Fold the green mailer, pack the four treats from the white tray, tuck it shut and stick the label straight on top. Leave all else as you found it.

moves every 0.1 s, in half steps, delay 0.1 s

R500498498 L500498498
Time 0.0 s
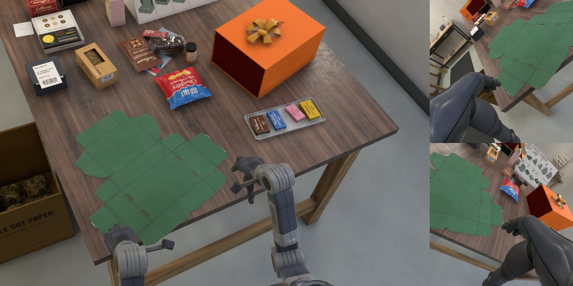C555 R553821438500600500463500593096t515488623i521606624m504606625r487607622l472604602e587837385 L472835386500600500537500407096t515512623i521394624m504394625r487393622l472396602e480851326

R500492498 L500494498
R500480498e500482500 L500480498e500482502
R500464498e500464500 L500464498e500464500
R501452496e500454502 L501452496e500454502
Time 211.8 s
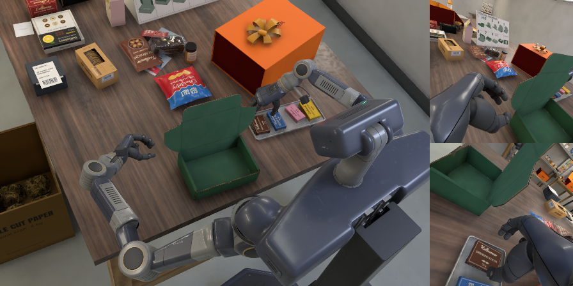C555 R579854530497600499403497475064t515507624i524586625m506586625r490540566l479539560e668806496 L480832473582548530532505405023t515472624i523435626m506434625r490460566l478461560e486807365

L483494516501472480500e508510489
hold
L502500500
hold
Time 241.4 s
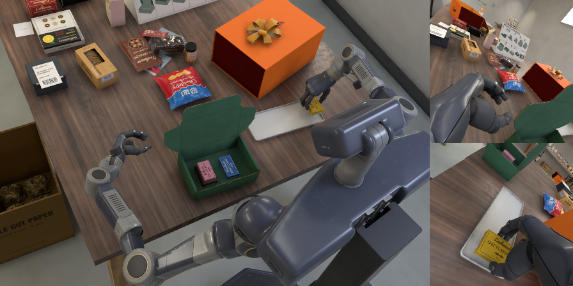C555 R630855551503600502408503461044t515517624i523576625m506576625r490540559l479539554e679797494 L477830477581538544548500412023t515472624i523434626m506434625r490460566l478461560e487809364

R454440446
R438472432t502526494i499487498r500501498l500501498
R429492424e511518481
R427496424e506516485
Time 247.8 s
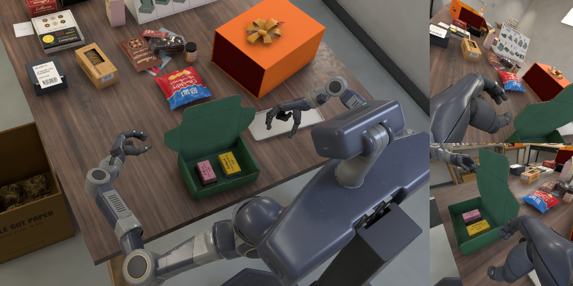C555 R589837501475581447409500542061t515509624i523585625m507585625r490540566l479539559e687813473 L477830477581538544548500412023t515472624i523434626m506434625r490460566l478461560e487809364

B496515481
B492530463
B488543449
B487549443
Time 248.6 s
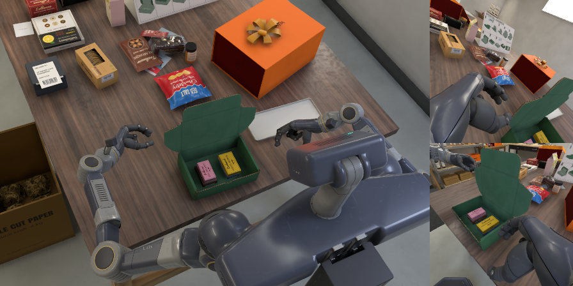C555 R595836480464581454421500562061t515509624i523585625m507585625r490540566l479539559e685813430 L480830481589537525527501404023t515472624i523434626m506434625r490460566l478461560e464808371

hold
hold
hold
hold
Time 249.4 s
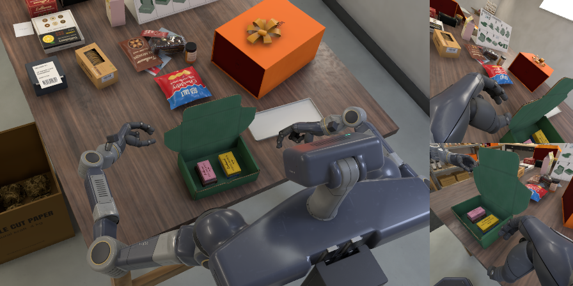C555 R596837480463581454422500562061t515509624i523585625m507585625r490540566l479539559e685813430 L481830483590537524526500403023t515472624i523434626m506434625r490460566l478461560e464809371

hold
R490494537492516513500t500505500i500495500m500495500 L499498492500494500500t500495500i500506500m500505500
R476488575482532525500 L495498483500488500500
R471488593479536531500t500505500i500495500m500495500e467524529 L493500483500484500500t500495500i500507500m500505500
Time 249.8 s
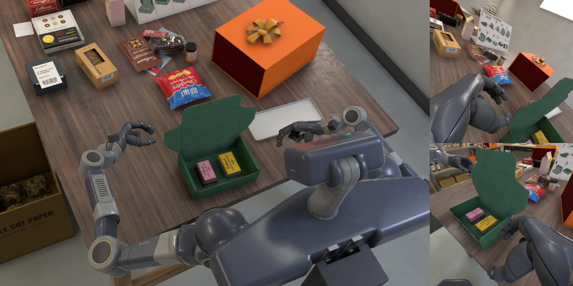C555 R594836486454576454427498569056t515511624i523582625m507582625r490540566l479539559e682816433 L481830482589538527529500404018t515470624i524437626m506437625r490460566l478461560e464809368

R473488593479538531500t500504500i500495500m500495500e467522529 L494500485500484500500t500496500i500507500m500505500
R473488593479540531500t500504500i500495500m500495500e465524527 L496498485500484500500t500496500i500506500m500505500
R472488591479538531500t500504500i500495500m500495500e464522525 L497498483500486500500t499496500i500507499m500505500
R472488589479538531500t500504500i500495500m500495500e461520526 L497498483500486500500t499496500i500505499m500505500
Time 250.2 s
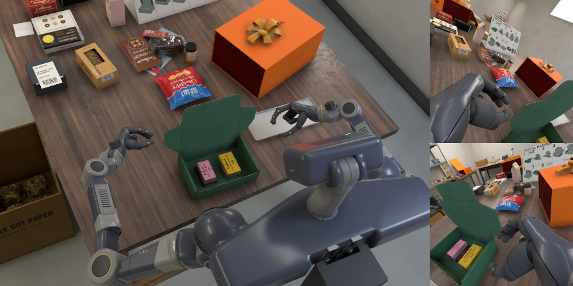C555 R587833507427555460450496586045t515516624i523576625m507576625r490540566l479539559e674820439 L479830480585538537540500408006t516465624i524445626m506443625r490460566l478461560e465811360

R473490583481536529500t500504500i500495500m500495500e464518523 L497500483500486500500t500496500m500505500
R482494550487524518500t500504500i500495500m500495500 Lt500495500m500505500
R494496515t500504500i500495500m500495500 L501498496500498500500t500495500
R500498500t500504500i500495500m500495500 Lt500497499i500502500m500502499
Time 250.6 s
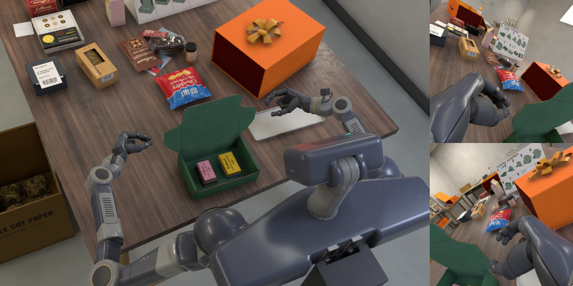C555 R582831521412538470468500595035t515520624i523571625m507571625r490540566l479539559e670822442 L479830478582538543547500411000t515460625i524449625m506448626r490460566l478461560e466811356

Rt500504500i500495500m500495500 Lt501492497i499504499m500504498r500500498l501499498
Rt500505500i500495500m500495500 Lt501489496i498506498m499506497r500500497l501500497
Rt500505500i500495500m500495500 Lt501489496r500500497l501500497
R500498498t500505500i500495500m500495500 L501498496t501489496r500500497l501500497
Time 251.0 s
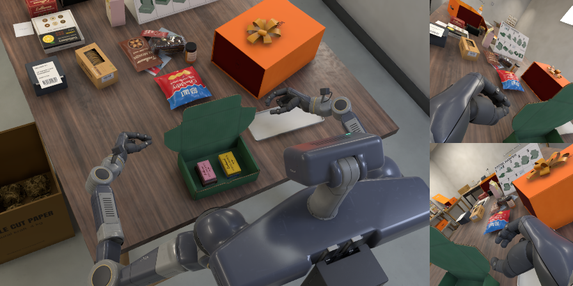C555 R582830521412538471469500595022t515526625i523564625m506563625r490540566l479539559e670822442 L479830478582538543547500412000t515458624i523450625m506450625r490460564l479461557e466811356

R498496498t500505500i500495500m500495500 Li499505498r500500497
Rt500505500i500495500m500495500 Lr500500497l500500498
R500498498t500505500i500495500m500495500 L503498496r500500497l500500498
Rt500505500i500494500m500495500 Ll500500498
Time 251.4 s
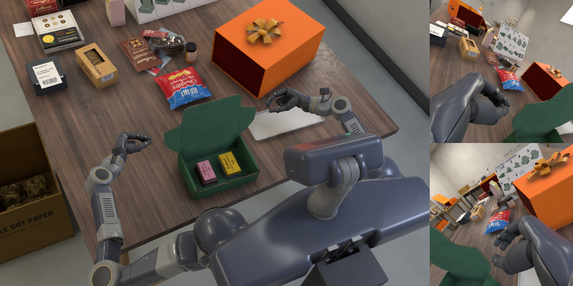C555 R581830521412538471469500595010t515532625i524557626m506557625r490540566l479539559e670822442 L479830477582538543547500412000t515457624i524450625m506450625r490460560l479461554e466811356

Rt500505500i500494500m500495500 Lr500499497l500499498
R496500497t500505500m500495500 L504498501
R475500490t500505500m500497500 L525498510l500499499
R454498481t499505500 L544498519r499499499l500499499
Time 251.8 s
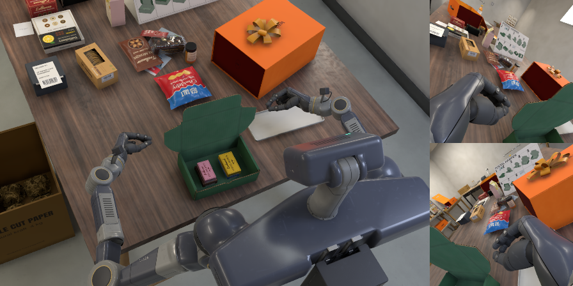C555 R581830521412538471469500595000t516538625i524551626m507551626r490540566l479539559e669823442 L479830478582538543547500412000t515457624i524450625m506450625r490459557l479460552e466811356

R466498485t500503499i500498499m500499499 L534500513l500499499
R487498492t500507497i499496498m499497498r500501498l500500499 L514500502r500499499l500499499
R493498495t501510496i499495498m499495497r500500497l500500497 L510498502r500498499
R487498492t501511496i498495498m499495497r500500497 L515498504
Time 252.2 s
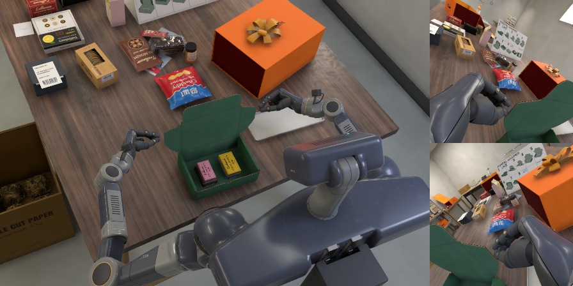C555 R574830519412538471469500595000t515541624i524550625m506550625r490540565l479539559e668823443 L485830480582538543547500412000t515457624i524450625m506450625r490458556l478458551e466811358

R481500489r500500497l501500497 L519498505e495494507
R481500489r500500497l501501498 L519498505e495494505
R488498484i499495498r500500497l501501498 L520498499e498496500
R493498479t501508497i499494498m500495498r500500497l500500498 L522498491e499498492
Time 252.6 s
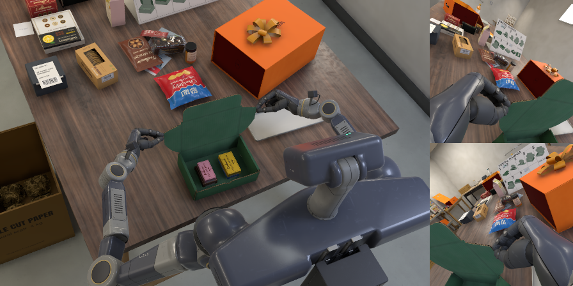C555 R571830518412538471469500595000t515542624i523550625m506549624r490540562l479540556e667824443 L488830482582538543547500412000t515457624i524451625m506450625r490457556l478458551e466810358

R492498470t501505498i500495498m500496499l500500498 L529498484500500500500e500498488
R491498466i499495499r499501499 L533498483e502498488
R490498462500498502500t502506498i499495498l500501499e507504483 L538498480i499504498e502498488
R488498458t502508498i498494498m500495498r500501499 L542498480i499504499e500498486
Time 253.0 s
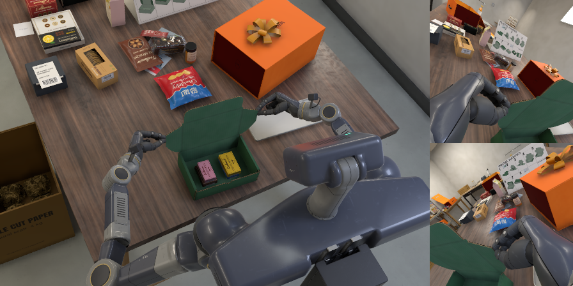C555 R571830513412538472470500595000t514542623i524550626m506549625r490540559l479540553e669825439 L491829479581538545548500413000t514458624i523452624m506450625r490457556l478458551e466810354

R487500455t502510497m500495498r500501499l500501499 L542500478e501496484
R487500455t501507498i498495498m500496498r500501499 L542498478t502491497i499504499m500504498e499492484
R481498454 L544498481t501494498i499503499m500503499r500501501l501500501e496488489
R474498457t501506498m500497498r500500501l500499501 L547498487r500501502l501501502e492486497
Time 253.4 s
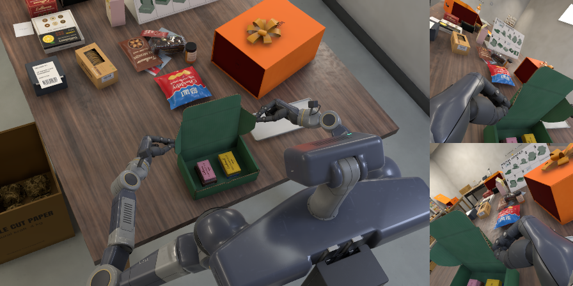C555 R569829505412537472469500595000t515541624i524549625m506548625r490542558l478541552e671826434 L499829474582538544547500412000t514458624i524451625m506450625r490457556l478458551e466808350

R471498463i499496499 L545498495i499503499r500501503e491484507
R470498471t501507498i499498499m499498499 L542498503i499502499m500503498l500501502e487482516
R473500478t501509497m499497498r500501500 L538500504t501493498e487482520
R477502480t501510497i499497498r500501499l501501499 L530502503t502491497i499503499m500504498e489486519
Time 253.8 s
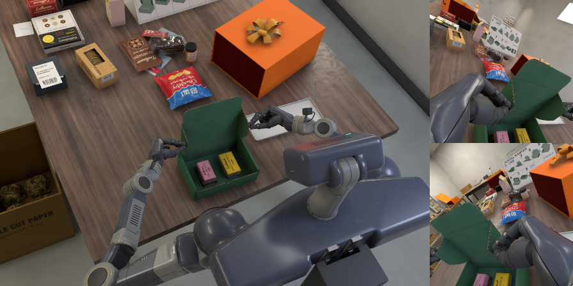C555 R563829498412537471469500595000t515541624i523549625m506549625r490541559l478540553e670827433 L508829474582538544547500412000t514458624i523452625m506450625r490458559l478459553e463804352

R488502486t501510496i499496498m500496497r500501498 L518502501t502490497r500500499l500499499e494494511
R501500496i499495498l500501498 L502500498e500502502
R526496516m500496498r500501498 L471496491t501491497i499502499e512518486
R551494534t501509497 L441494487t501493498i499502499m500503498e522530473
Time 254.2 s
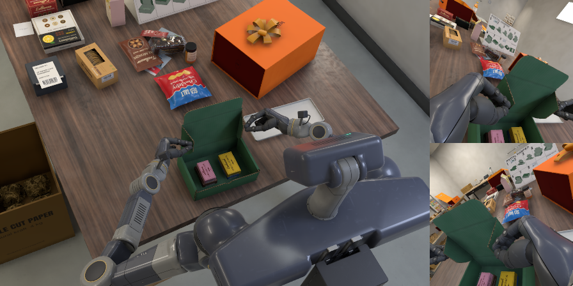C555 R562829497412537471469500595000t515543623i524550625m506549624r490542557l478542552e671827433 L510829474582538543547500412000t515458624i523451625m506450625r490458558l478459553e464805352

R562496542 L428494485l501501501e522528475
R560498544500498500500 L427498489500504500500r500500501e516522488
R541502547503482496500 L439500505499518504500e502514529
R516502551503464492500 L452500523499534508500r500500501l500500501e485500571
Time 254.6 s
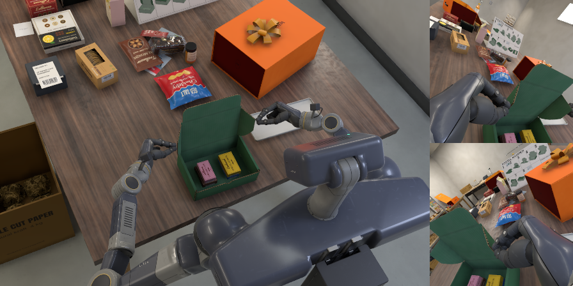C555 R574829506413538469467500594000t515543624i524550625m507550625r490543556l478542551e672824436 L495829472583538541545500411000t514459625i523452625m507450625r490458559l479460553e467810351

R498500554504456490500 L462502539496544510500
R492498553505456493500 L469500544497544508500
R493496531505472497500 L484496526499530504500
hold
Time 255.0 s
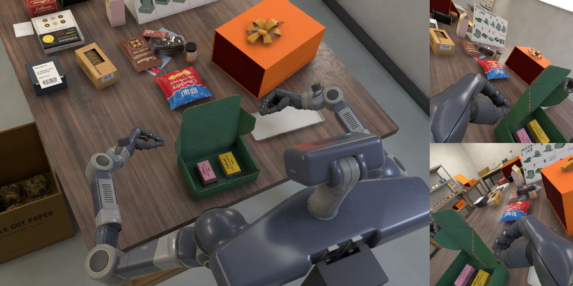C555 R574830517428543445439500580000t515543624i524550625m507550625r490543556l478542551e664815456 L487829479589543514516500401000t514459625i523452625m507450625r490458559l478460554e463806371

hold
R506496491500500500500
hold
hold
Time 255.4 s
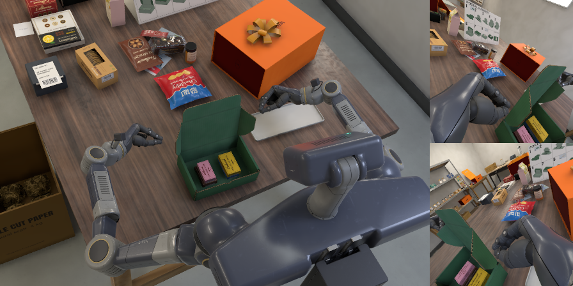C555 R574829516429544444438500578000t515543624i524550625m507550625r490543556l478542551e664815456 L487829478589544513514501401000t514459625i523452625m507450625r490458559l478460554e463806371

hold
hold
hold
R503498496
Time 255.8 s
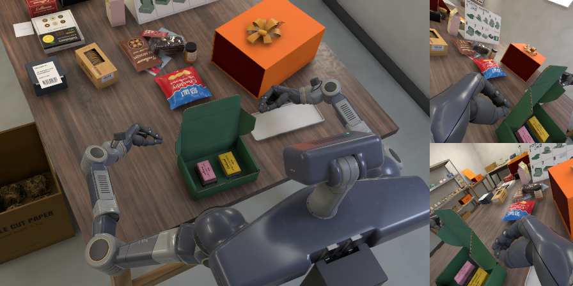C555 R574829517429544444438500578000t515543624i524550625m507550625r490543556l478542551e664815457 L487829479589544513514500401000t514459625i523452625m507450625r490458559l478460554e463806371

hold
hold
R500500500
hold
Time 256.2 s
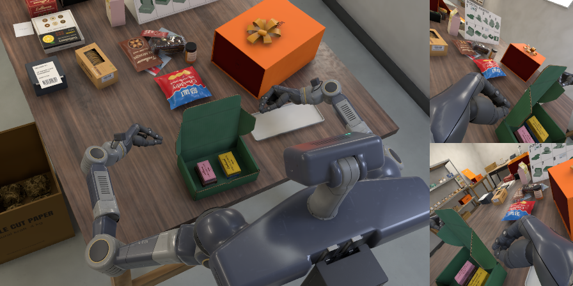C555 R574829517429544444438500579000t515543624i524550625m507550625r490543556l478542551e664815457 L487829479589544513514500401000t514459625i523452625m507450625r490458559l478460554e463806371

hold
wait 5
Li501499500
R498498498t501505498i499498499m499499499l500500501 Lt501496498i500498500m500500499r500501501l501500501
R496500499t500493500i500509501m500510500r499500503 Lt501507500i502489502m500489501r500502503l500500502
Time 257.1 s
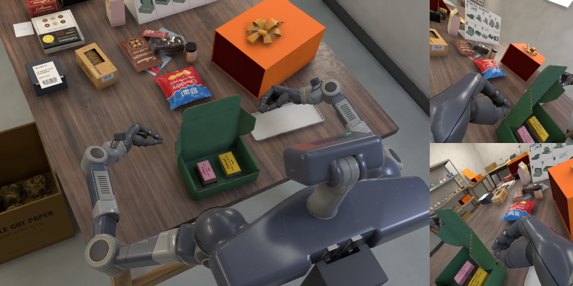C555 R574829517429544444438500579000t515543624i524550625m506550625r490543556l478542551e664815457 L487829479589544513514500401000t514459624i523452625m507450625r490458560l478460554e463806371

R494500501t500480501i501520501m501521501r500496506l501498505 L500498498500498500500t501518500i501480502m500482501r500502504l500500503
R492500499500498500500t500477501i500522500m500518500r500498505l501498507 L504500501t501521500i502478500m500480500l500500503
R478498488m500515500 L521500507i500483499m499485500r500500502
R461498480r500500502l500499504 L538498514i500490499r500500502
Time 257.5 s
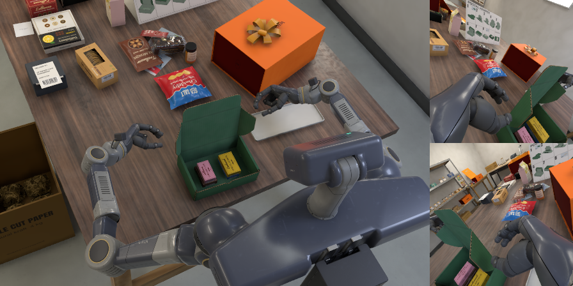C555 R571829517430544444437500578034t515522624i524571625m506570625r490541562l479540558e662815458 L489829480589544513515500401033t515478624i524431626m507429625r490460564l478460558e463806371

R453498476r500500502e491502505 L546498517r500500502l500501501e500498514
R453498476r500500502e491500507 L546500517
R457498479r500500502 L544500517
R460500482r500500502 L542498517l501500501
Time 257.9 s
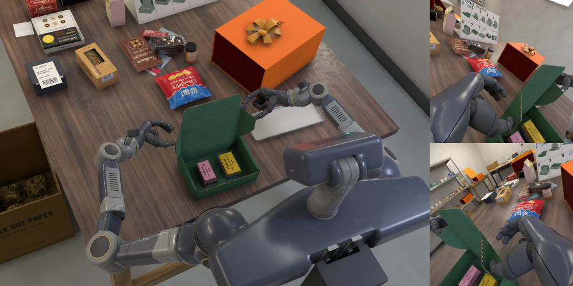C555 R561829512430544444437500578040t515519624i524573625m507574625r490541564l478539560e660815459 L498829484589544513515500401040t515481624i524426626m506426626r490460565l478461559e463807374

R466500483 L538498514
R470498483 L535498512
R474498486t500501500 L531500511
R476500486 L529500511t501499501
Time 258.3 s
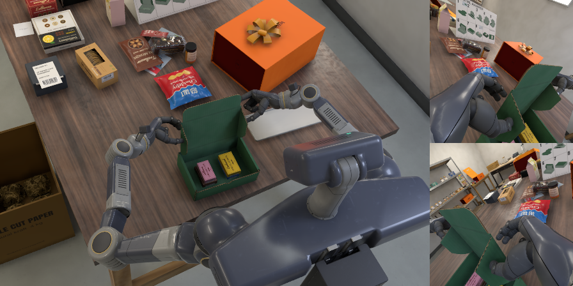C555 R554829509430544444437500578040t514519624i524573625m507574625r490541566l478539560e658816459 L505829487589544513515500401041t515482624i524426626m506426626r490460566l479460559e464807376

R483500491t501502500 L519500505
Lt501498501
L502498498t501498500
hold
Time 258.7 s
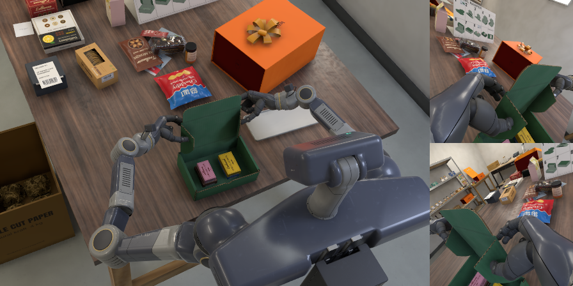C555 R552829509430544444437500578040t514519624i524573625m507574625r490541566l478539560e657817460 L507829488589544513515500401040t515480625i524426626m506426626r490460566l479460559e464807377

R501500494500502500500t501501500i500496500m500496500 L504500499500498502500t501498500i499506500m500505500e496492501
R494502487500510500500t501500500i500495500m500495500e512502490 L513502496500490502500t501499500i499507500e494494489
R487504480500518500500i500495500 L523502496500482500500i500507500m500505500e495496479
R485502481500518500500i500495500m500495500 L524502500500482498500i500507500m500506500
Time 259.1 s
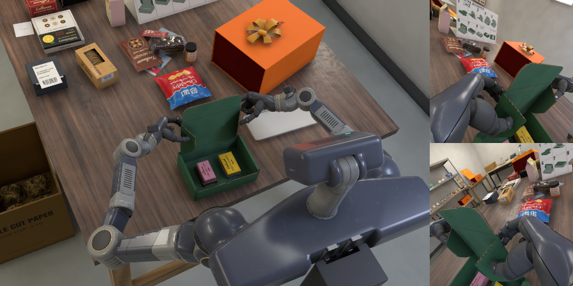C555 R551830507427544448442500582036t514518624i524569625m506570625r490541566l478539560e659817457 L510830488588544519521500402033t514480625i524432626m506431626r490460566l479460559e463806375

R483500489500516500500t501500500i500495500m500495500 L517500505500484500500i500502500
R482500497500514500500i500495500m500495500 L515500508500486500500i500501499m500506500
R484500499500512500500i500495500m500495500 L515500510502490500500m500506500
Ri500495500m500495500 L511500506502494500500m500506500
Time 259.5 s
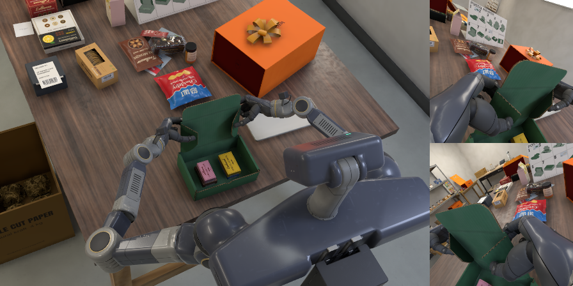C555 R547830506422544456451501587031t514517624i524563625m506564625r490541566l478539560e660818456 L512830490585544528531500405030t514480625i524434625m506437626r490460566l479460559e462805374

R498498498i500495500m500495500 L506498501t501493499i500503500m500502499
Ri499500500m500495500 Lt502483496i499507498m500505497r500499498l500500498
Rm500495500 Lt503474493i498511497m500509495r500500497
Rm500495500 Lt502475493i498512496m500511495r500500497l500500497
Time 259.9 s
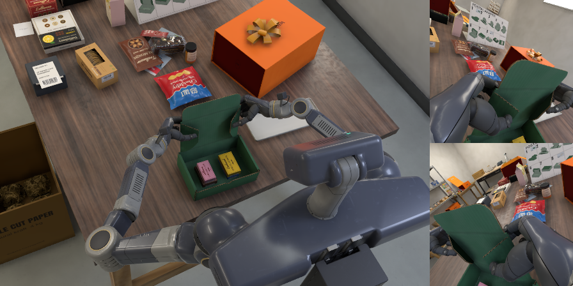C555 R546830506421544456452501588028t514516624i523561626m507558626r490541566l478539560e660818456 L513830491585544529532500405013t516469622i523439624m506441624r490460564l479460558e462805374

Rt501508499i500497499m500498499 Lt501483495i499512496m499511495r500500497
Rt502518497i499492498m499495497r500500498l501501498 Lt500490497i499511497m499510496r500500497l501500498
Rt502527494i499488496m499491494r500500497 Lt499495499i499507498m500507498r500500497l501499498
Rt502525494i498489496m499489494l501500497 Lm500505499r500500497l500499498
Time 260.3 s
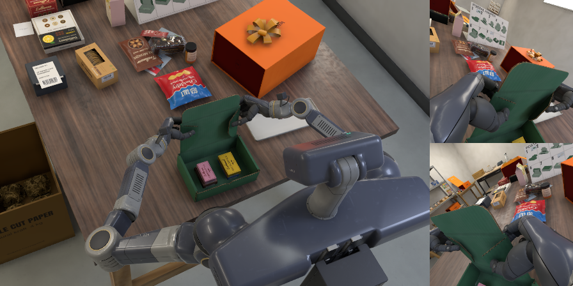C555 R546830506421544456452500588012t515528623i523556624m506554624r490541564l479540558e660818456 L513830491585544529532500405004t516464622i523444624m506446623r491460560l479460555e462805374

Ri498488495m499488494r500500497l500500497 Lt500491497i499507498m500507498l500500498
Rt501512497i498489496m499489496r500500497 Lt500489497i499508498m499508497r500499498l500500498
Rt500509498i499490497m500490497r500500497l500500498 Lt499490497i499507498m500507497l500499498
Rt500507498i499493498m500493497r500500497l501501498 Lt499488497i499507498m500507497r499499498
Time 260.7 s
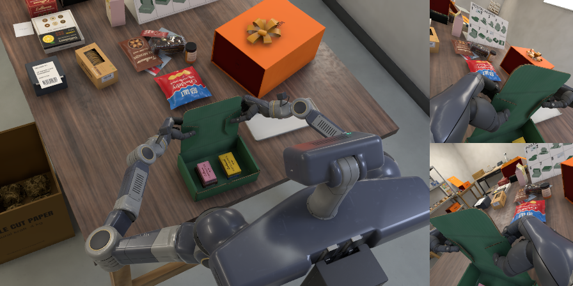C555 R546830506421544457452500588003t515533623i523552623m505550623r490540561l479539555e660818456 L513830491585544529532500405004t515466623i523446624m506448624r491459558l479459553e462804374

R499500496m500494497l501501498 L502500498t499486496i499507498m500507497r499499499l500499499
Rt499509498r500501497l500501498 Lt499487496i499506498r499499499l500499499
Rt499513497i498491498m499491497l500500498 L504500499t499484494i499507497m499508496r500498499
Rt500516496i498490497m499490496l500501498 Lt500482493i499508496m499509495
